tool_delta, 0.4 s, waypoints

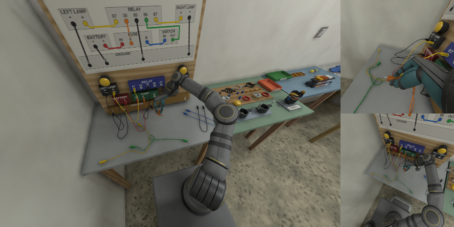R -65 498 462, -2 87 -50, -100 0 5, 1, tips 12 30 105, 13 50 106, 6 38 55. Base. Head -15 48. Camera 668, 0 74 67, 100 0 0

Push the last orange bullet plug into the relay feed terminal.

R493511449474489550499t501510497i502491497m500500500 B500500500 E500500
